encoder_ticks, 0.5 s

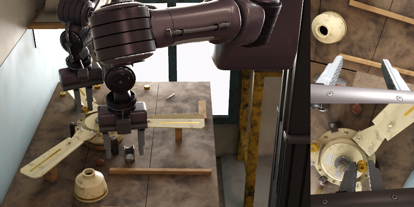R joints 95 17 -114 89 -68 6 -131, 484 -54 132, -1 0 -100, 92 39 -1, 19. L joints 105 44 -125 128 -64 -6 -91, 346 170 142, 0 -1 -100, -98 -18 0, 67. Torso joints 804. Base. Camera 196 1172 861, 6 -86 -50, -100 -5 -3
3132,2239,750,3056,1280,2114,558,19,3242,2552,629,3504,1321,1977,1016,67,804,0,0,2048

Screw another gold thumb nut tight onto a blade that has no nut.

3092,2178,715,2964,1325,2115,458,11,3242,2553,629,3504,1321,1976,1016,67,804,0,0,2048
